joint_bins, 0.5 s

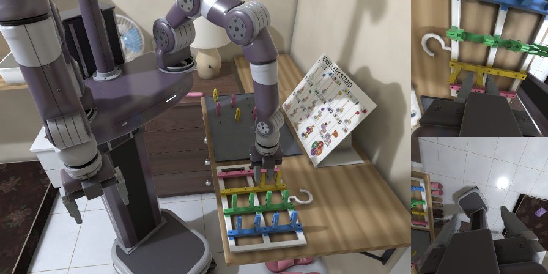R joints 21 23 2 147 1 7 -2, 281 -270 271, 1 0 -100, -34 -94 0, 94. L joints 2 42 50 75 1 12 -46, 419 200 79, 1 0 -100, -69 -73 0, 30. Torso joints 885. Base. Camera 743 -407 802, -53 56 -63, 74 67 -3

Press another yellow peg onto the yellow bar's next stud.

128 128 128 128 128 128 128 255 142 100 138 155 129 120 125 82 128 128 128 128
